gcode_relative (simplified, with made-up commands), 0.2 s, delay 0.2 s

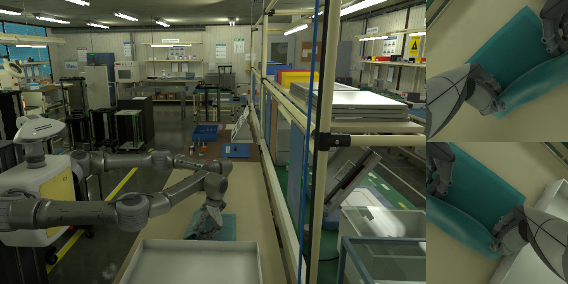R 669 74 847, -72 4 -69, 69 -4 -72, 17, tips 16 33 135, 25 67 136, 7 66 136, -11 63 133. L 679 250 845, -73 4 -69, -69 4 73, 19, tips 15 -31 135, 25 -66 137, 7 -66 136, -11 -63 133. Base. Camera 817 -1100 1560, -7 96 -27, 100 7 -1

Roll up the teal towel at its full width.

T1 G91 G1 X0.4 Y-0.8 Z16.5 A-0.4 B-7.6 C0.1 S53.3
T1 M100 (index) 0.5 1.6 0.1
T1 M100 (middle) 0.0 6.9 -0.2
T2 G91 G1 X1.8 Y0.6 Z16.2 A-0.1 B-7.6 C-0.1 S53.4
T2 M100 (index) 0.0 -4.3 0.1
T2 M100 (middle) 0.0 -5.5 0.2
